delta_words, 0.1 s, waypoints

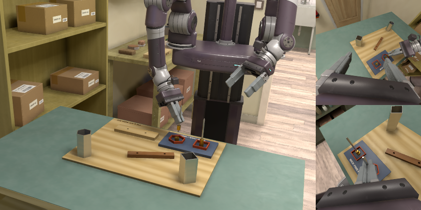R 115 575 1287, 42 74 -53, -78 0 -62, 4. L 302 399 1196, -67 66 -33, -44 0 90, 94. Camera 1544, 2 37 93, 100 -6 0

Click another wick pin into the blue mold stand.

R left 3 down 6 away 1 close 4 L away 1
